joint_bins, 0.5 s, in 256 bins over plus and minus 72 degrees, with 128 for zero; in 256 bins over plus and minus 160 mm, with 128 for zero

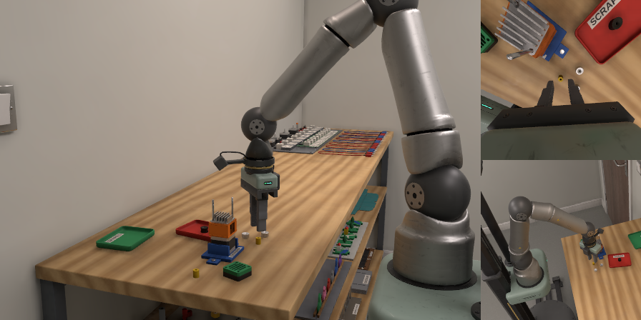R joints 46 16 46 130 -17 41 -27, 407 -29 49, 0 0 -100, 64 -77 0, 28. Torso joints 432. Camera 59 998 414, 35 -92 -20, -93 -36 0

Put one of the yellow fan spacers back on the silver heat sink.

125 131 126 129 124 125 131 65 128
